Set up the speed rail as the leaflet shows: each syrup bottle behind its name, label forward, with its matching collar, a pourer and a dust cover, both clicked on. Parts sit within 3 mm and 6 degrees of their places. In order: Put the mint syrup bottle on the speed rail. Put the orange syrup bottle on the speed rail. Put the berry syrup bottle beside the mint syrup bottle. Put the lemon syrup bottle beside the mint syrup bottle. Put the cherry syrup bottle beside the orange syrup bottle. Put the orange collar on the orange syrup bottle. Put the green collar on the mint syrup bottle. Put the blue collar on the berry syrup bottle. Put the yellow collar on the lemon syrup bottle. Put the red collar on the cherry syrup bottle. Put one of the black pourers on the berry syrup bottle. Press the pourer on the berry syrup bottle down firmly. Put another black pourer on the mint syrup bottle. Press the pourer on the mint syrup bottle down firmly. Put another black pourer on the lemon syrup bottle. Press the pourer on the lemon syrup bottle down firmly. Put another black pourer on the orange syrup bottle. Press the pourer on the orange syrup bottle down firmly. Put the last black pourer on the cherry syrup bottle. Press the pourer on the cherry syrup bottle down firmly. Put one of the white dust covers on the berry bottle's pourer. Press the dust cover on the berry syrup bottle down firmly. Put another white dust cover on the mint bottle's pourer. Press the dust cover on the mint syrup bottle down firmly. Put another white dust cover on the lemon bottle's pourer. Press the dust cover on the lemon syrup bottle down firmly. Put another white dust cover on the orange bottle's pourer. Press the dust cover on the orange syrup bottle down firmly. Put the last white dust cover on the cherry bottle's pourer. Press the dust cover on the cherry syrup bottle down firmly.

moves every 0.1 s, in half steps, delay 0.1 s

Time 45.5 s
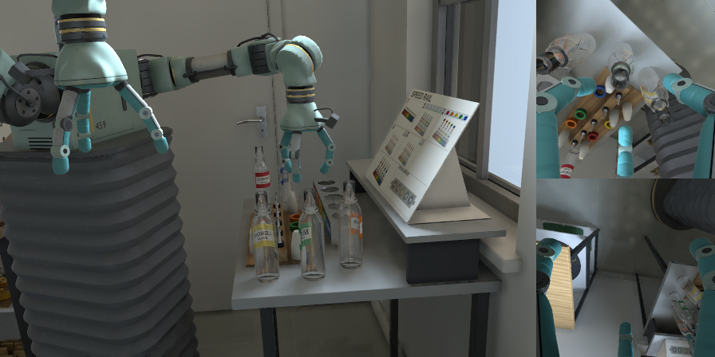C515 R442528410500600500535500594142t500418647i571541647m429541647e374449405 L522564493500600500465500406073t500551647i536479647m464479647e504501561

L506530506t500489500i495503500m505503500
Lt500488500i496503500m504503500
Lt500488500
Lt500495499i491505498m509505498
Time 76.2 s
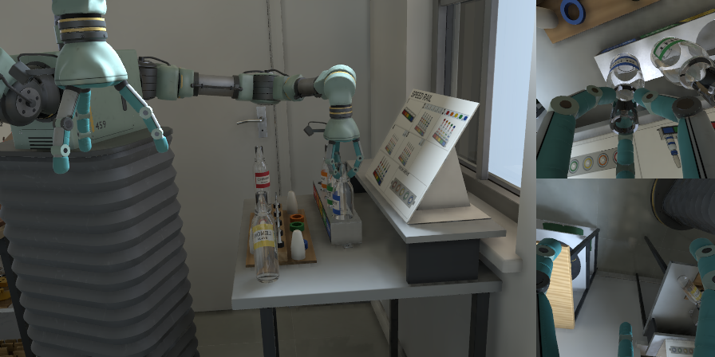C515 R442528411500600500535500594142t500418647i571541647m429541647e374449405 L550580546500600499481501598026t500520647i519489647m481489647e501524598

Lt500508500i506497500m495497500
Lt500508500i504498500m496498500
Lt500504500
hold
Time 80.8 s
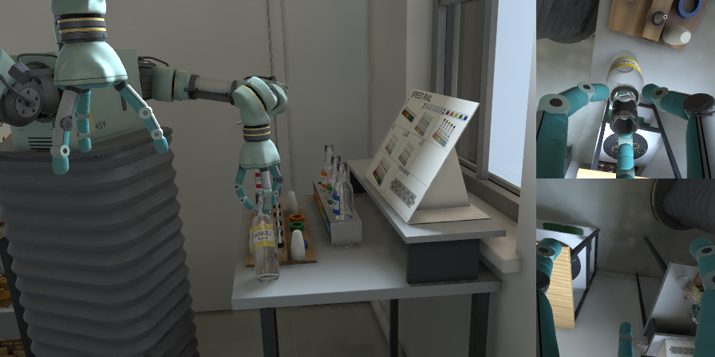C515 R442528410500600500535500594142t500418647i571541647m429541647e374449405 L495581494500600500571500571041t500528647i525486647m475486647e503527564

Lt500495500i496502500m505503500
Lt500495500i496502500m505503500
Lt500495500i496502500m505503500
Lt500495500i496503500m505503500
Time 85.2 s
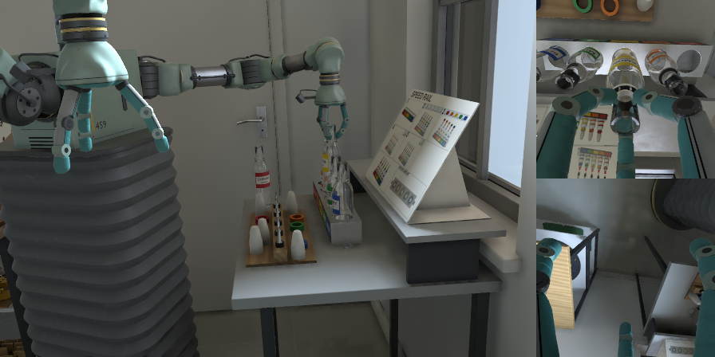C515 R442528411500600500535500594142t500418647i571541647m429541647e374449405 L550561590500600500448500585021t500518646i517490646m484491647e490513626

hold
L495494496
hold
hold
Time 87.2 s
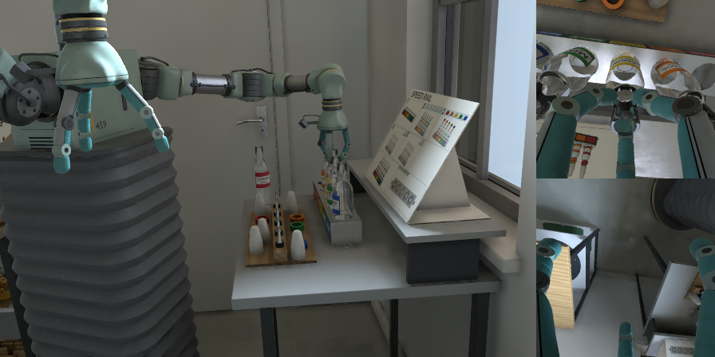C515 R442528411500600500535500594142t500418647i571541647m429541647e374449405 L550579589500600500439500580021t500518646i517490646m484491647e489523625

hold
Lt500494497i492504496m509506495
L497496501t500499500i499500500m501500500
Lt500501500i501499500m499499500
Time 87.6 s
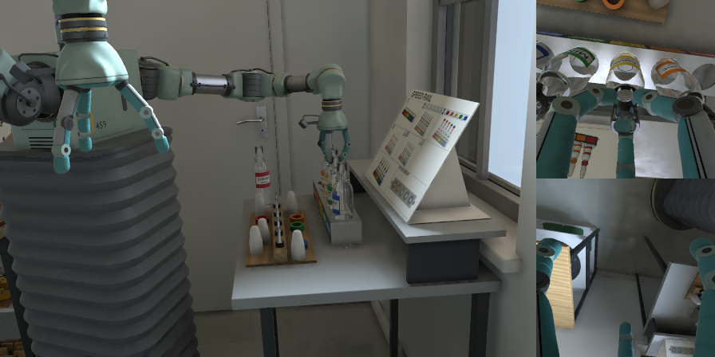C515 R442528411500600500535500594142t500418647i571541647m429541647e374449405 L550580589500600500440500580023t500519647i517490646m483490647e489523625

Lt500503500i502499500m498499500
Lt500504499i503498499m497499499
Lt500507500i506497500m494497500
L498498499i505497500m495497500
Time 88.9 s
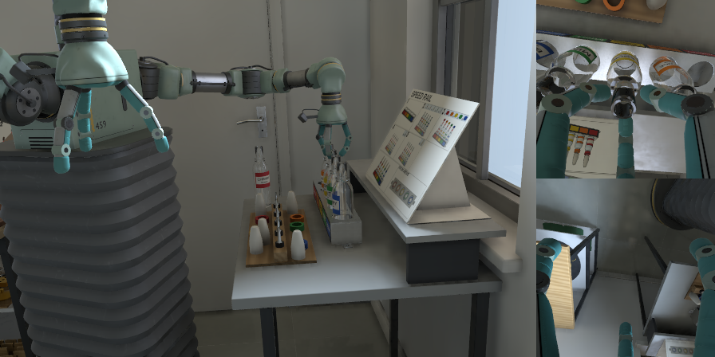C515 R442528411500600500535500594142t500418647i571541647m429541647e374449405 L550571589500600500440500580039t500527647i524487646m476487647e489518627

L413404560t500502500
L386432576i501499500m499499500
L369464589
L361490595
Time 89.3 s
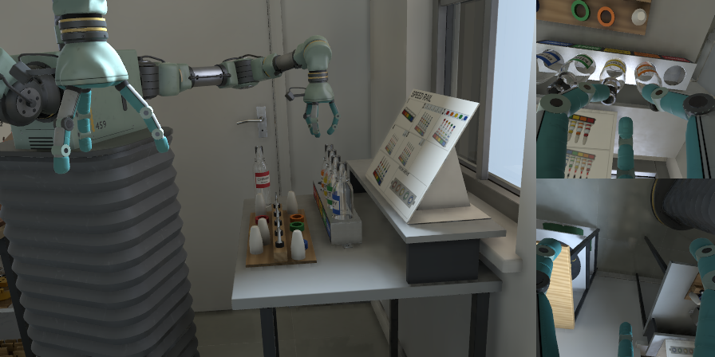C515 R442528411500600500535500594142t500418647i571541647m429541647e374449405 L537557598500600500440500580042t500529647i525486646m475486646e478512640

L358508596
L358518596
L362524593
L367530589
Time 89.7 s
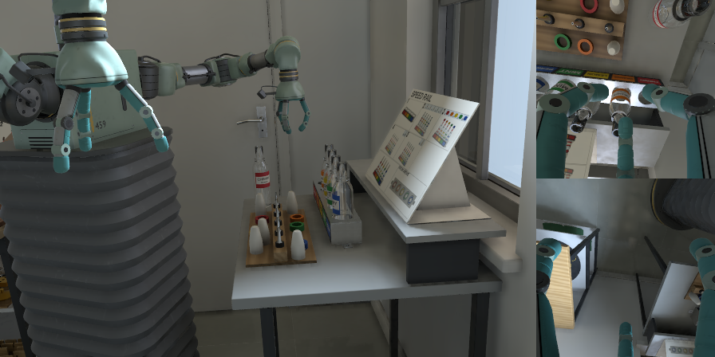C515 R442528411500600500535500594142t500418647i571541647m429541647e374449405 L516558613500600500440500580043t500529647i526485646m475485646e456509656

L379532580
L396534567
L422536550
L449538532
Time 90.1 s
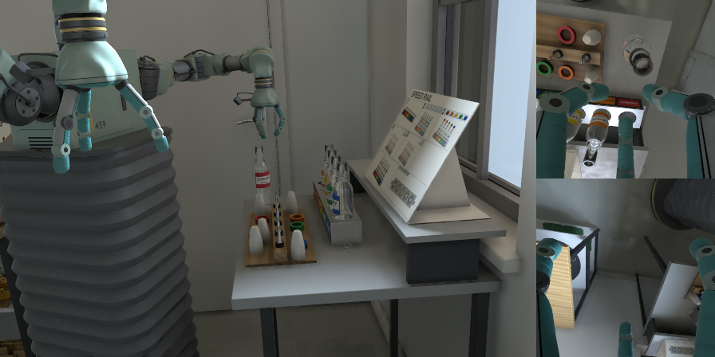C515 R442528411500600500535500594142t500418647i571541647m429541647e374449405 L497564626500600500440500580043t500529647i526485646m475485646e436504664

L473532516
hold
L496508501
hold
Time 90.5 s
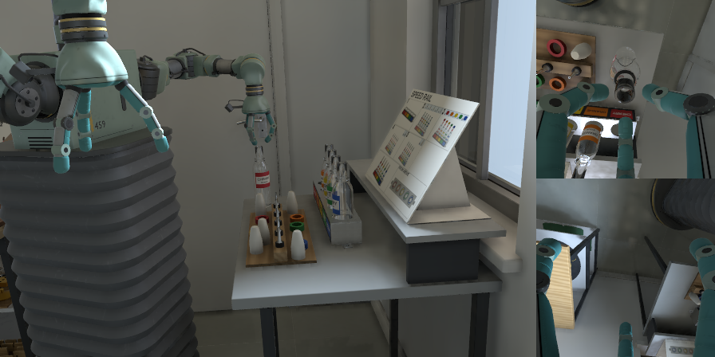C515 R442528411500600500535500594142t500418647i571541647m429541647e374449405 L493569629500600500440500580043t500529647i526485646m475485646e432503664

hold
hold
L498510499
L498524499
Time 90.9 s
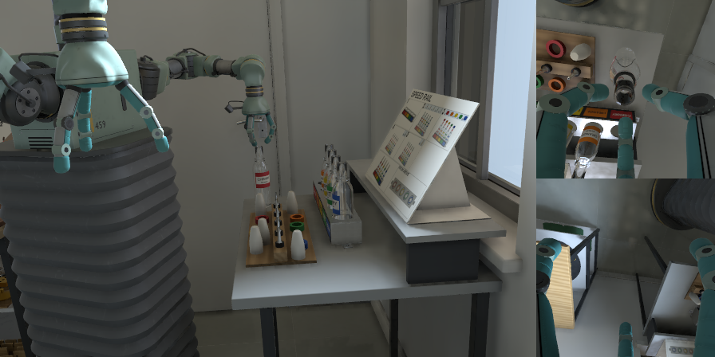C515 R442528411500600500535500594142t500418647i571541647m429541647e374449405 L493569629500600500440500580043t500529647i526485646m475485646e432503664

L498544499
L498554499
L498554499
L496544499t500495500i497502500m503502500
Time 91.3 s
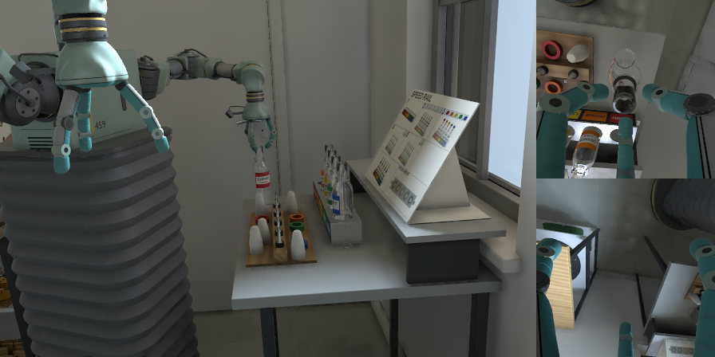C515 R442528411500600500535500594142t500418647i571541647m429541647e374449405 L493576629500600500439500580043t500529647i526485646m475485646e434504664

L496528499i496502500m504502500
Lt500495500i496502500m504502500
Lt500495500i496502500m504502500
Lt500495500i496502500m504502500
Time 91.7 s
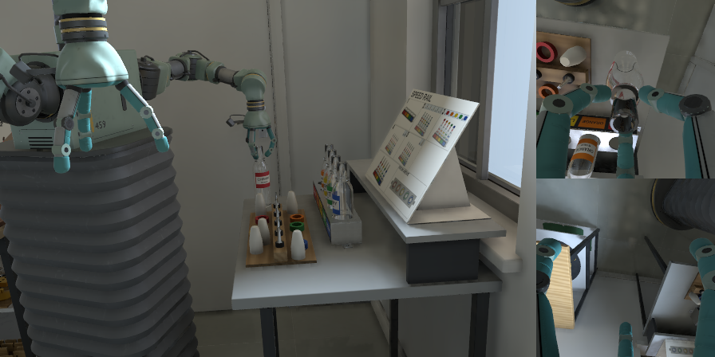C515 R442528411500600500535500594142t500418647i571541647m429541647e374449405 L493581629500600500439500580034t500524647i522487646m478487646e434504664

Lt500495500i496502500m504502500
Lt500495500i496502500m504502500
Lt500495500i496503500m504502500
Lt500500499i496503500m501501500
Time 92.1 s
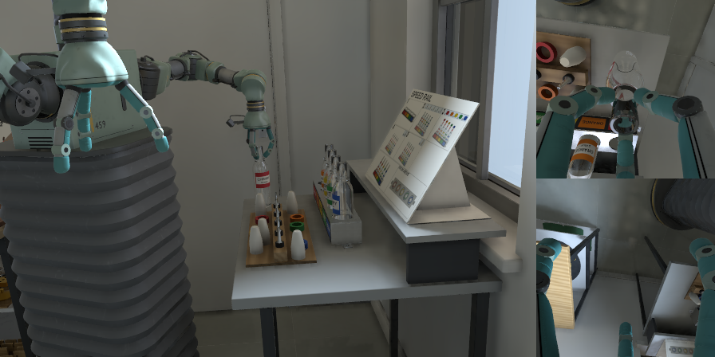C515 R442528411500600500535500594142t500418647i571541647m429541647e374449405 L493581629500600500439500580023t500518647i518490647m482489647e434504664

Lt500495497i494503497m505504497
Lt500490495i489506494m511507494
Lt500485494i484509491m516509491
L498494499t500486494
L498484499e497504501
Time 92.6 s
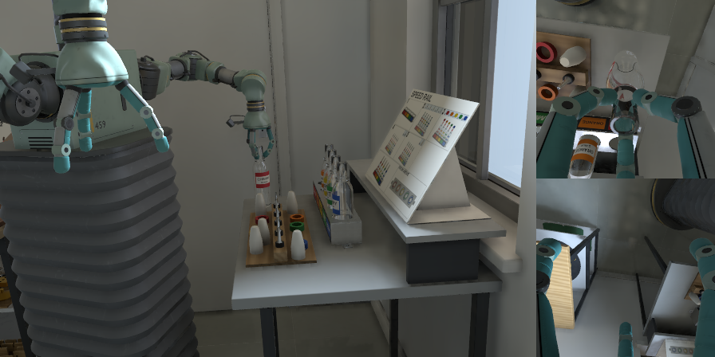C515 R442528411500600500535500594142t500418647i571541647m429541647e374449405 L493581629500600500440500580021t500517646i516490646m483490646e434504664

L500470500500502500500t500488494e497506501
L513448500501518498500
L527434501500540500500
L556426502500570500500
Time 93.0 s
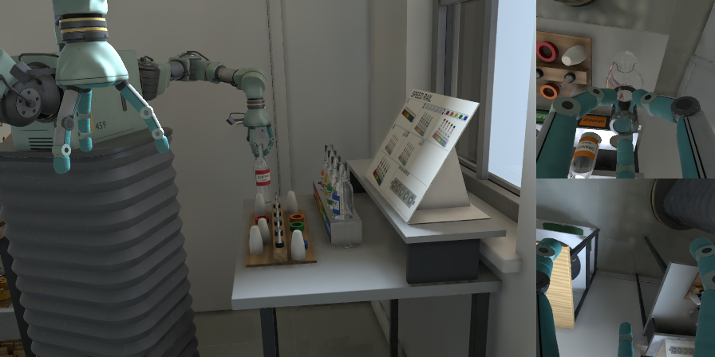C515 R442528411500600500535500594142t500418647i571541647m429541647e374449405 L494576629500600500443500582021t500517646i516490646m483490646e434505664

L583430502500594500500
L606440504500610500500
L617448503500618500500
L621456504500622500500
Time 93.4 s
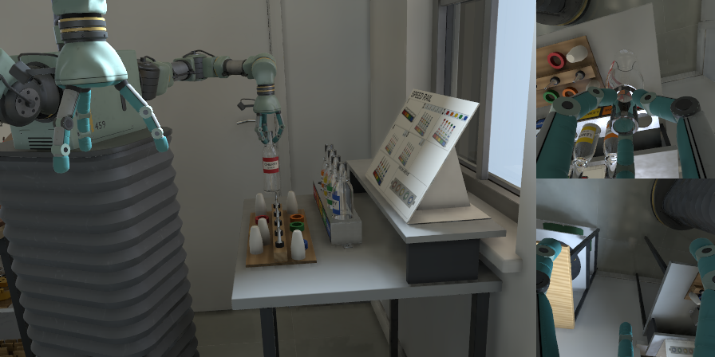C515 R442528411500600500535500594142t500418647i571541647m429541647e374449405 L507566630500600500487500599021t500517646i516490646m483490646e446507661

L621460504501624498500
L623464505501624498500
L621466502501624498500e610516435
L617468503501624498500
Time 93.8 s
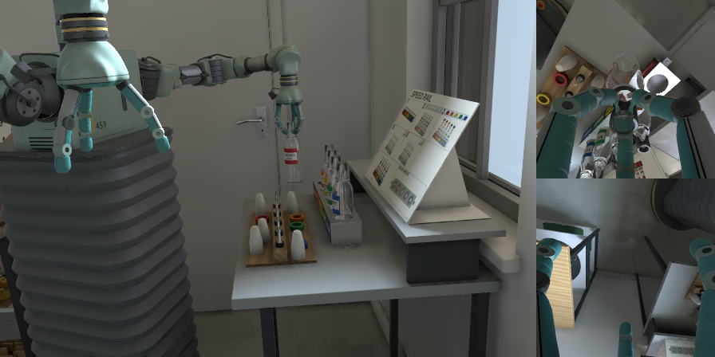C515 R442528411500600500535500594142t500418647i571541647m429541647e374449405 L526561631500600500550501586021t500517646i516490646m483490646e463512652

L609472502501620498500
L594480502501606498500
L577490502501584498500
L552504502501554498500
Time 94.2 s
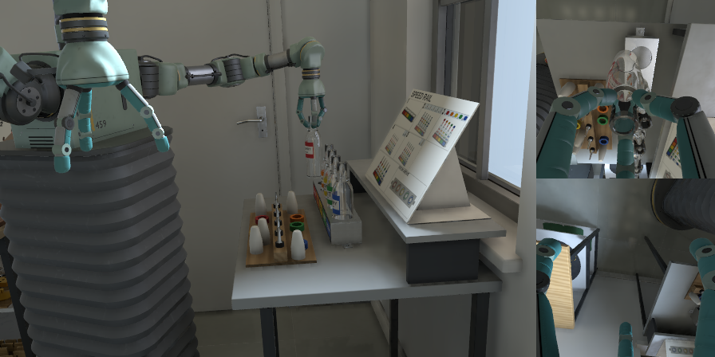C515 R442528411500600500535500594142t500418647i571541647m429541647e374449405 L544558631499600499591501541021t500517646i516490646m483490646e476510642

L529512501
L510514501
L503506499501504498500
L498500499
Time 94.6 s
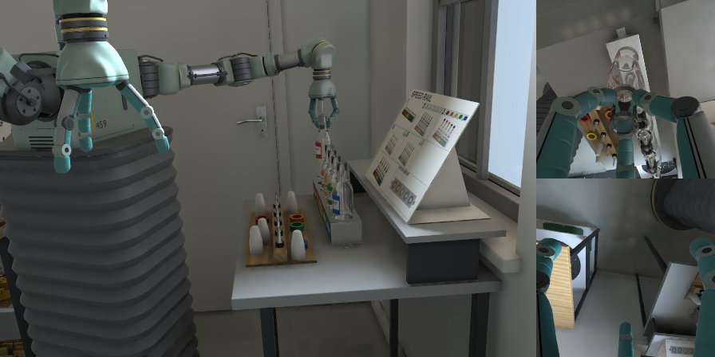C515 R442528411500600500535500594142t500418647i571541647m429541647e374449405 L549560631499600499597501525021t500517646i516490646m483490646e480511639

hold
hold
hold
L498508499
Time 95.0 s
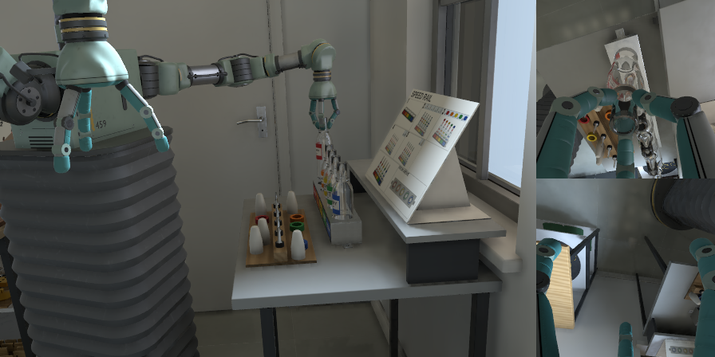C515 R442528411500600500535500594142t500418647i571541647m429541647e374449405 L550561631500600499597500524021t500517646i516490646m483490646e480511639

L500522500
L500534500
L498544499
L496558499i485510491
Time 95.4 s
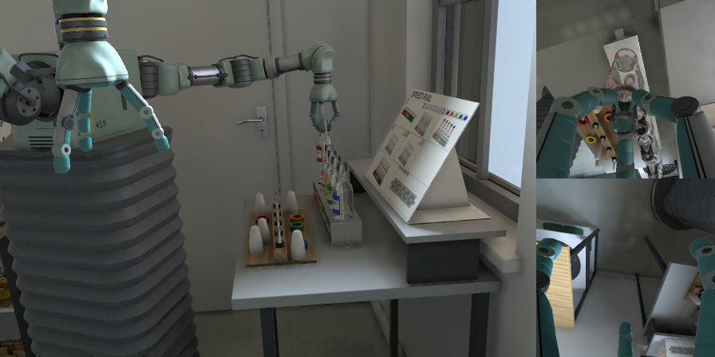C515 R442528411500600500535500594142t500418647i571541647m429541647e374449405 L550564632500600500597500524021t500517646i516490646m483490646e480513638

L496572499
L496572499
L496560499
L496536499
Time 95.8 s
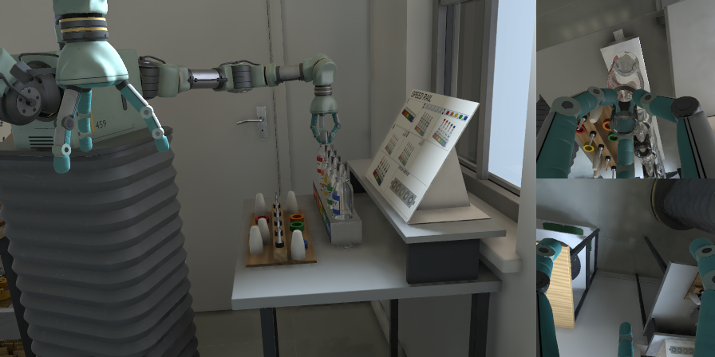C515 R442528411500600500535500594142t500418647i571541647m429541647e374449405 L550576632500600500597500524020t500517646i516490646m483490646e479518638

hold
hold
L497496497
hold
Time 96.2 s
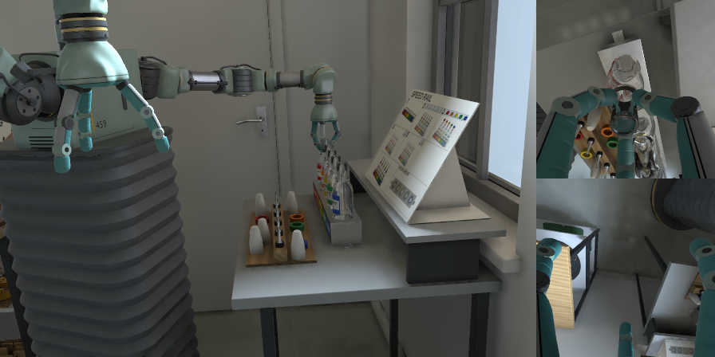C515 R442528411500600500535500594142t500418647i571541647m429541647e374449405 L550579632500600499597500524020t500517646i516490646m483490646e479519638

hold
L496496499t500494497i492505496m508505496
L496496499t500501500i499500500m501500500
Lt500501500i501499500m499499500
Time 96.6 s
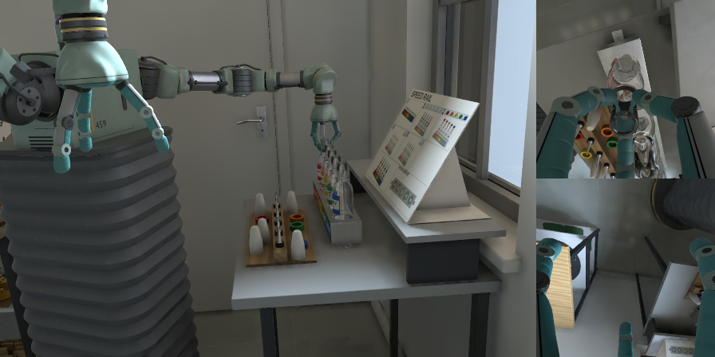C515 R442528411500600500535500594142t500418647i571541647m429541647e374449405 L550580632500600499597500524021t500517646i516490646m483490646e479519638

Lt500502500i502499500m498499500
Lt500503500i503498500m497498500
Lt500508500i506497500m494497500
Li505498500m494497500
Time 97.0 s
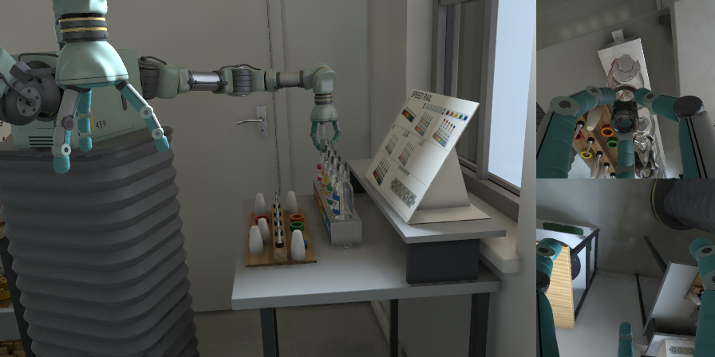C515 R442528411500600500535500594142t500418647i571541647m429541647e374449405 L550579632500600499597500524031t500522647i520488647m479488646e479519638

Lm497499500
hold
hold
L496488499
L496472499
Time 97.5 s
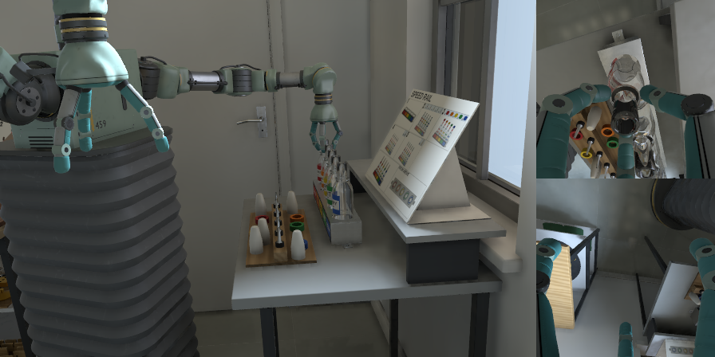C515 R442528411500600500535500594142t500418647i571541647m429541647e374449405 L550579632500600499597500524038t500527647i523487647m476486646e479519638

L494448492500502500500t500509500i507496500m493496500
L487424481500504500500
L473412455500510500500
L454412424500514500500t500502500i503498500
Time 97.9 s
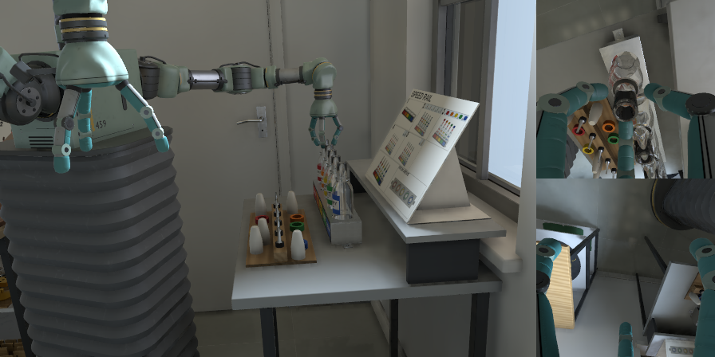C515 R442528411500600500535500594142t500418647i571541647m429541647e374449405 L549572630500600499597500523052t500535647i529484647m471483647e479515639

L436428394502518501500
L424450374500520500500
L418474365500522500500
L416496360500522500500
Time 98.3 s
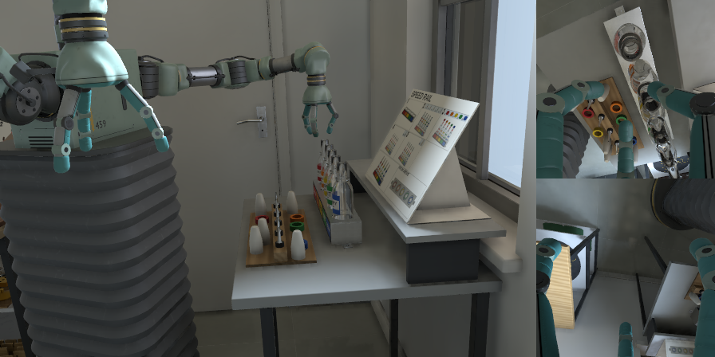C515 R442528411500600500535500594142t500418647i571541647m429541647e374449405 L540561614501600500599499514055t500536647i531482647m469482647e476513642

L418522361499522502500
L420546366499520502500
L428574379499522502500
L439600400499522502500
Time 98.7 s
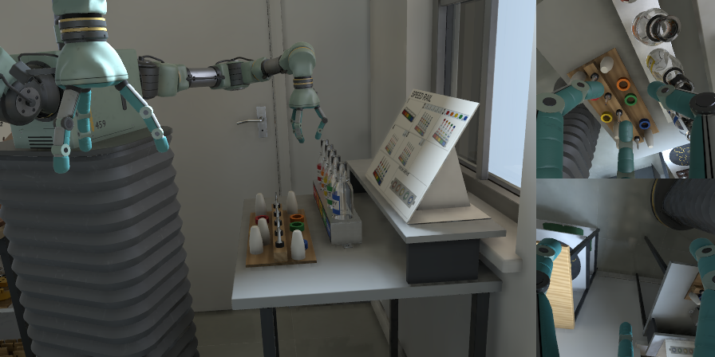C515 R442528411500600500535500594142t500418647i571541647m429541647e374449405 L528565593500600500600500502055t500536647i531482647m469482647e477517640

L452624423497520501500
L464642444498516499500
L475650462498512499500
L483648475
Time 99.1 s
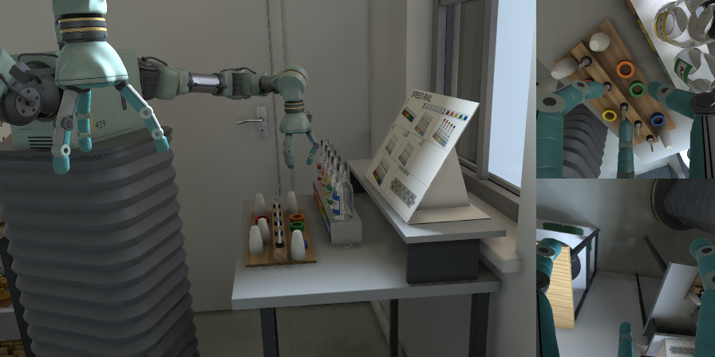C515 R442528411500600500535500594142t500418647i571541647m429541647e374449405 L521584581500600500600500492055t500536647i531482647m469482647e479526637

L490636486
L494618494
L496596499
L496572501
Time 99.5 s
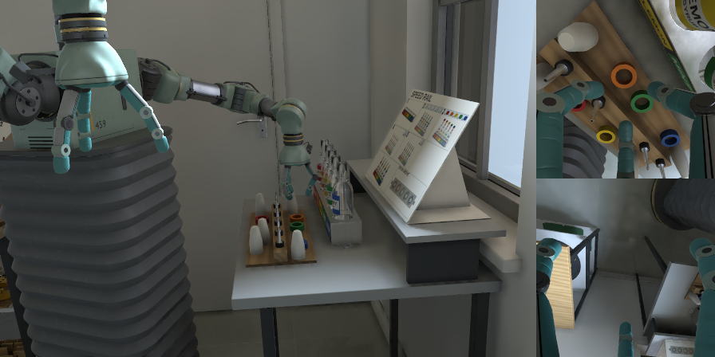C515 R442528411500600500535500594142t500418647i571541647m429541647e374449405 L520606578500600500599500489055t500536647i531482647m469482647e478536634

L498548499
L498526499
hold
hold
